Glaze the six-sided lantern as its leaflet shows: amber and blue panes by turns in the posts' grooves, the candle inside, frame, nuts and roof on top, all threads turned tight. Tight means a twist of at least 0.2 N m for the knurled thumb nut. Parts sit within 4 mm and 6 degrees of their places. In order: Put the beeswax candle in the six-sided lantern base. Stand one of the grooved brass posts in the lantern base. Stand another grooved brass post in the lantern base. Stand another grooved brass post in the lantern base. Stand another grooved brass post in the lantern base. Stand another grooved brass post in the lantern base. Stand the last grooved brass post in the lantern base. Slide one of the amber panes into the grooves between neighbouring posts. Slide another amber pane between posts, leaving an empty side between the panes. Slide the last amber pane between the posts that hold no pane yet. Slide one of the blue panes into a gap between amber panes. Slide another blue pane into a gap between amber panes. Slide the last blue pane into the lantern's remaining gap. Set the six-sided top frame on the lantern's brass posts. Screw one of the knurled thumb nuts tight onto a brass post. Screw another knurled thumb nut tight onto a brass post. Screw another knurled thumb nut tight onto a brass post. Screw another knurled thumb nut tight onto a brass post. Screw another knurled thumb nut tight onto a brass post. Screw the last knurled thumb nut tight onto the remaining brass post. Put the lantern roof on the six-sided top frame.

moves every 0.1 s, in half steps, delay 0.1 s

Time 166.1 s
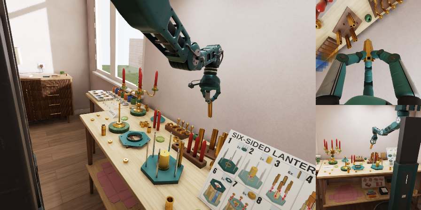C519 R576554455529587540525453585008t500487651i513507651m492504651e523503394

R496492475470434476500t499520488i481485486m520481481
R491492467466436478500t499520488i481485486m520481481
R485492461464438482500t499520488i481485486m520481481
R479490453462438485500t499520488i481485486m520481481
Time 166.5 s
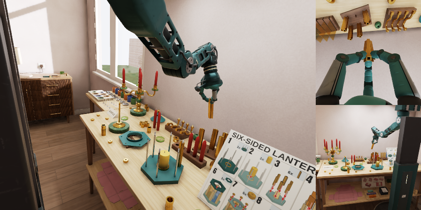C519 R574553448526591532475474593008t500487651i513507651m492504651e518510393

R469490447460438488500i481485486m520481481
R455492439459438495500t499520489i481485487m520481482
R443496434461436500500t499520489i481485487m520481482
R434500434465434508500t499520489i482485487m520480482
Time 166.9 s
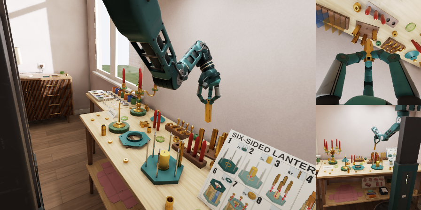C519 R565551435519597515434501575008t500487651i513507651m492504652e510520387

R427504434469432514500t499520488i482485487m520480481
R427508434474432517500t499521488i482485487m520480481
R431510439480430518500t499521488i482485487m520480481
R450506455486428515500t499520488i482485487m520480481
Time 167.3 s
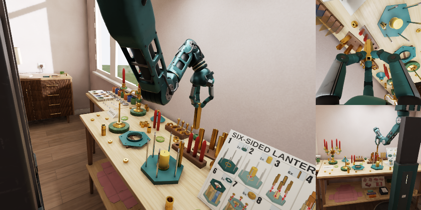C519 R550553421504600502406503533008t500487652i513507651m492504651e503531377

R469502466493428508500t499520488i482485487m520480481
R471500458498440503500t499520488i482485487m520480481
R463500441499456502500t499520488i482485487m520480481
R451502418500476500500t499520488i482485487m520480481
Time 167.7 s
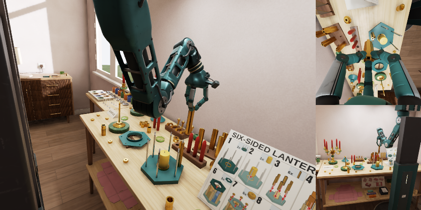C519 R542553411500600500401500489008t500487651i513507651m492504651e498538366

R442506406t499520488i482485487m520480481
R452516423t499520488i482485487m520480481
R468524451t499520488i482485487m520480481
R486518480t499520488i482485487m520480481
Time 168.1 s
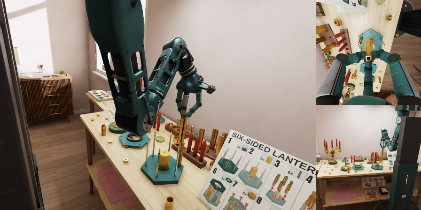C519 R532556395501600501401501486008t500487651i513507651m492504651e489544352

R498508496t499520488i482485487m520480481
Rt499520488i483485487m520480481
Rt499520488i483485487m519480481
Rt499520488i483485487m519480481
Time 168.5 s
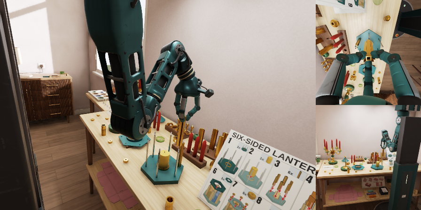C519 R532557395500600500401500486008t500487651i513507651m492504651e488544351

R500506496499502502500t499520488i483485487m519480481
R501514494t499520489i483485488m519480482
R500520496500502500500t499520489i483485488m519480482
R500522500t499520489i483485488m519480482
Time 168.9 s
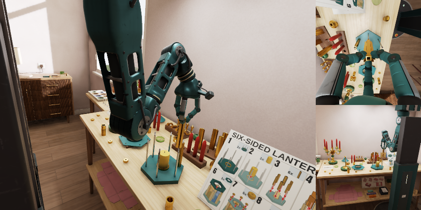C519 R532560394500600500401500487008t500487651i513507651m492504651e487544349

R500522500t499520488i483485488m519480482
R498522499t499521488i483485488m519479482
R498522499t499521488i483485488m519479482
R500524500t499520488i483485488m519479482
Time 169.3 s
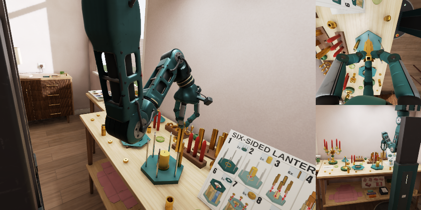C519 R532565394500600500401500487008t500487652i513507651m492504651e486545346

R500534500t499520488i483485488m519479482
R500548500t499520488i483485488m519479482
R500558500t499520488i483485488m519479482
R500566500t499520488i484485488m519479482
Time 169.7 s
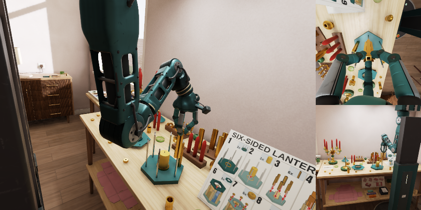C519 R532575394499600500401499487008t500487651i513507651m492504651e483546342

R501570498t499520488i484485488m519479482
R500570500t499520488i484485488m519479482
R499566497t499520488i484485488m519479482
R501560498t499520488i484485488m519479482
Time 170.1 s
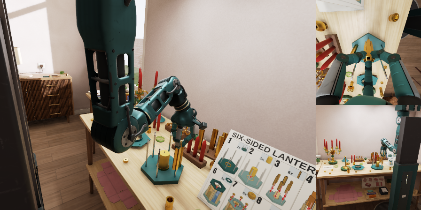C519 R532590394499600500401499487008t500487651i513507651m492504651e480546338

R501544498t499520488i484485488m519479482
R501528498t499520488i484485488m519479482
R501512498t499520488i484485488m519479482
Rt499520488i484485488m519479482
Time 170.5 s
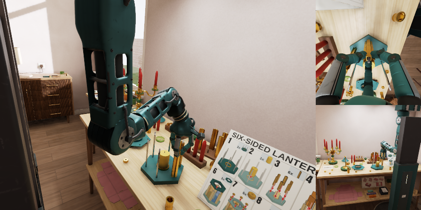C519 R532597394500600500401500487008t500487651i513507651m492504651e479546337

Rt499520488i484485488m519479482
Rt499520488i484485488m519479482
Rt499515492i488489492m517487488
Rt500505498i496496498m505494497
Rt500499500i501500500m499500500
Rt500499500
Rt500499499i501501499m499501499
Rt500498499i502501499m499501499
Rt500494500i505503500m494503499
Rt500488501i510506501m486508500
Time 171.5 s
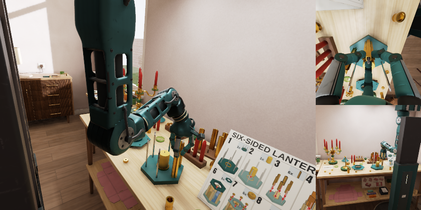C519 R532596394500600500401500487015t500483651i515509651m489506652e479546336

Rt500489501i510506501m485509500
Ri506504501m490506501
Rt500497500
hold
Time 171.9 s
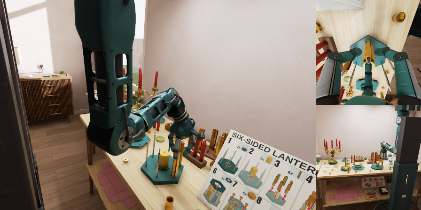C519 R532596394500600500401500487041t500472652i525514652m475514652e479546336

hold
hold
R500478500
R500454500
R500432500
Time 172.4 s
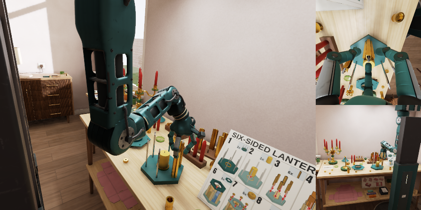C519 R532592394500600500401500487042t500471652i525515652m474515652e480546337

R500420500
R500416500
R500420500
R500436500
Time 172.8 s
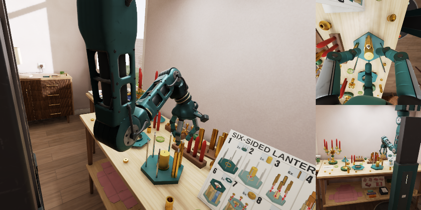C519 R532574394500600500401500487042t500471652i525515652m474515652e482546341

R500452500
R500474500
hold
hold
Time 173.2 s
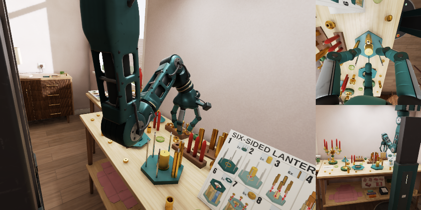C519 R532568394500600500401500487042t500471652i525515652m474515652e484545345

hold
B502500496
B507500485
B515500469
R504502500 B522499453
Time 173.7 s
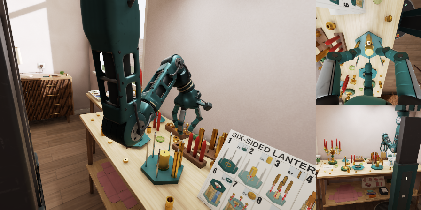C519 R535568393500600500400500490042t500471652i525515652m474515652e488545345

B528498441
B532498433
B535498431
B534498430
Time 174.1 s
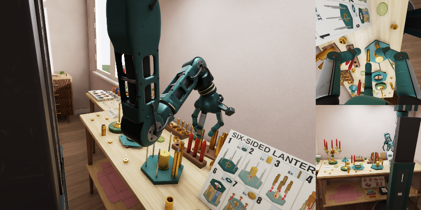C519 R557568386500600500400500508042t500471652i525515652m474515652e503545347

B532498433
B528498442
B522499455
B515499470
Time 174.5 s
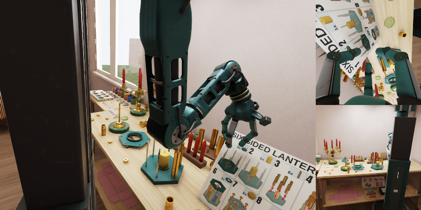C519 R579568373500600500404500527042t500471652i525515652m474515652e516545346

B507500486
R494498501
hold
hold
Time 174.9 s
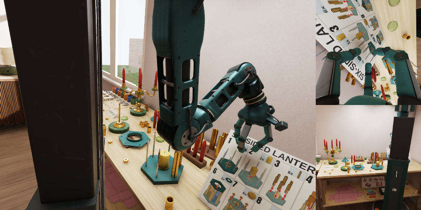C519 R583568371500600500405500530042t500471652i525515652m474515652e519545346

hold
hold
hold
hold
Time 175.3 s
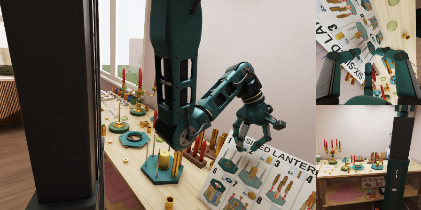C519 R583568371500600500405500530042t500471652i525515652m474515652e518545346

hold
R490472517
R486446539500498500500
R489438571502496498500
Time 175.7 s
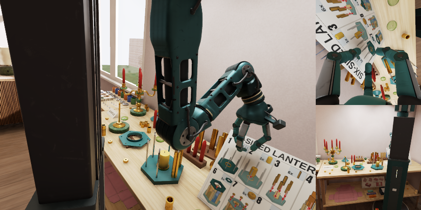C519 R581564373500600500405500530042t500471652i525515652m474515652e521545349

R497448596
R501470613500496500500
R507492619500496502500
R511518618500496504500
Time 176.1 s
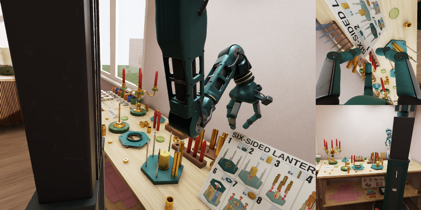C519 R581556394501600500404501527042t500471652i525515652m474515652e530540364

R518538610500496502500
R527558599498494500500
R534570590500494500500
R536578586502494500500
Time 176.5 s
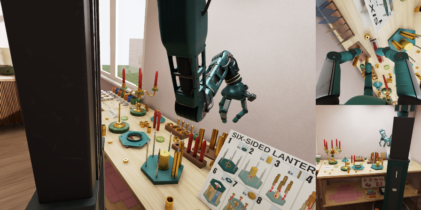C519 R585565416499600498403500524042t500471652i525515652m474515652e534535375

R536580584502494500500
R537578580502492498500
R533572573504492496500
R520562548
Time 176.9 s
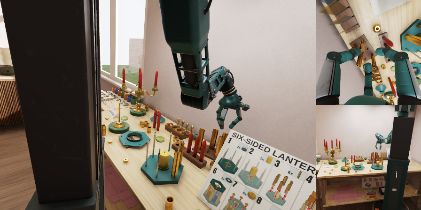C519 R592581434499600498402499519042t500471652i525515652m474515652e539526385

R508550519504498498500
R502530502
hold
R500502496
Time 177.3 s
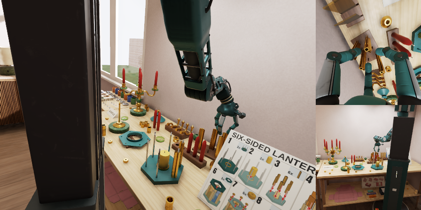C519 R594589439500600499402500517042t500471652i525515652m474515652e540525387

hold
hold
hold
R505516494500502500500
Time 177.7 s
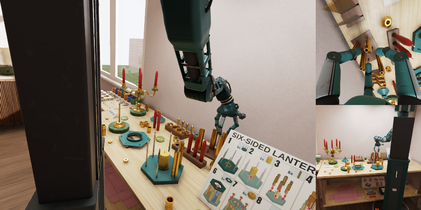C519 R594590438500600500402500517042t500471652i525515652m474515652e540525387

R507532489
R507540491502502500500
R502536496
R500522500
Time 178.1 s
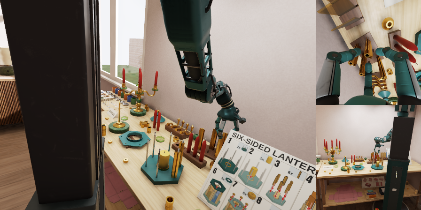C519 R595596437500600500402500519042t500471652i525515652m474515652e541524387

hold
hold
hold
Rt500503500i498499500m502499500
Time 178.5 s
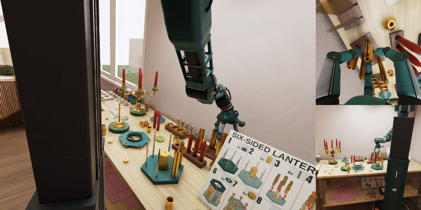C519 R595598437500600500402500519042t500471652i525515652m474515652e541524387

Rt500505500i496498500m504498500
Ri496498500
Rt500505500i496498500m504498500
Rt500505500i496497500m504498500
Rt500505500i496497500m504498500
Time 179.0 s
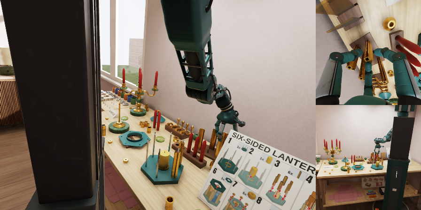C519 R595598437500600500402500519031t500477652i521512652m479512652e541524387

Rt500505500i496497500m504498500
Rt500505500i496497500m504498500
Rt500505500i496497500m504497500
Rt500505500i495497500m504497500
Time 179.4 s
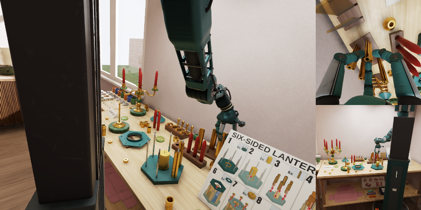C519 R595598437500600500402500519019t500484652i516509653m483510653e541524387

Rt500505500i495497500m504497500
Rt500499500i495497500m501500500
Ri495497500
Rt500499499i495497499
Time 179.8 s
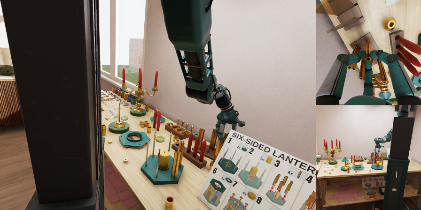C519 R595598437500600500402500519013t500485653i511506653m485509653e541524387

Rt500506498i495497497m506496497
Rt500515494i486492491m516490491
Rt500522489i478487483m525485484
R500500500t500522487i475486480m526484481
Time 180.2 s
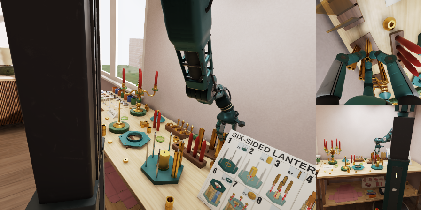C519 R595598437500600500402500519008t500487652i508505652m487507652e541524387

R500498500m525485482
R500484500i476486481
R500470500
R500464500
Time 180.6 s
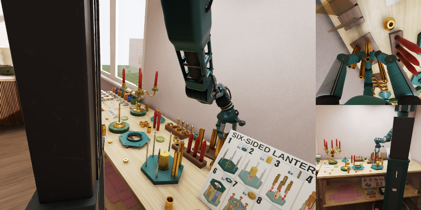C519 R595595437500600500402500519008t500487652i508505652m488507652e541525386

R500460500
R500448500498490500500
R500432500498480500500
R498410498500470500500
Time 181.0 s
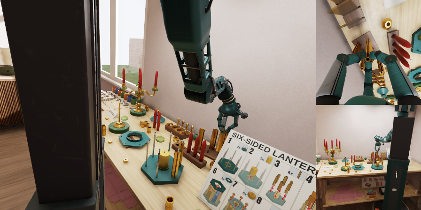C519 R595584437500600500401500512007t500487652i508505652m488507652e540527385

R492392497500464500500
R471390493500460500500
R445400491500458502500
R417424486500458502500
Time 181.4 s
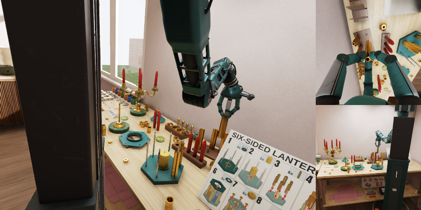C519 R589562436501600501401501483007t500487652i508505652m488507652e537530382

R397446484498458502500m524485483
R385470483498458502500m524484483
R379484483500458502500m524484483
R379494483500458502500m524484483
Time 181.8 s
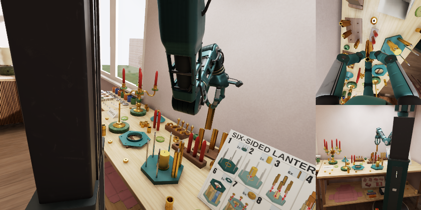C519 R566554432501600500411501454007t500487652i508505652m488507652e527536376

R379498482500458502500m524484483
R379500482498458502500i477485482m524484483
R379500484498458502500i477485482m524484483
R379500484500458502500i477485482m524484483
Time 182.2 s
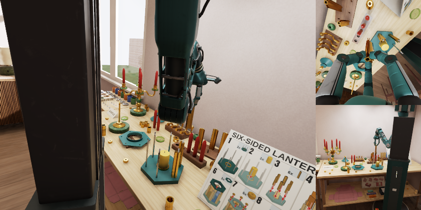C519 R540553428501600500430501429007t500487652i508505652m488507652e516541369

R379500484500460502500i477485482m524484483
R381504485500460502500i477485482m524484483
R387508485500460502500i477485482m524484483
R413518488498468502500i477485482m524484483
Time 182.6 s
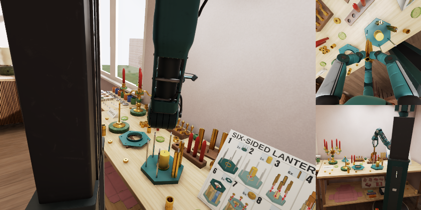C519 R516554425501600501454501411007t500487652i508505652m488507652e508543362

R442524493500480502500i477485482m524484483
R472518497500490504500i477485482m524484483
Ri477485482m523484483
Ri477485482m523484483
